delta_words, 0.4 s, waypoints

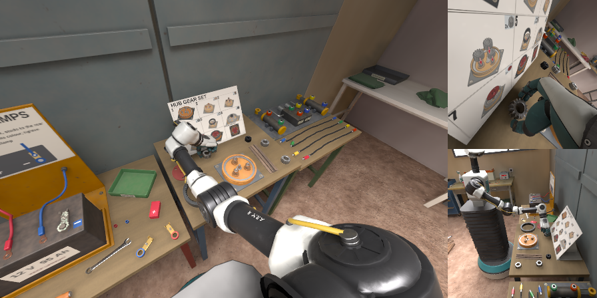R -61 622 568, 0 100 0, 75 0 66, 49, tips 15 14 124, 24 78 125, 7 77 126, -10 40 66, -21 39 59. Base. Camera 648, 3 72 69, 100 -4 0

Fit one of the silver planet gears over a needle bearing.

R down 6 close 12t500506500i500492500m500496500r500500500l500500500 B500500500
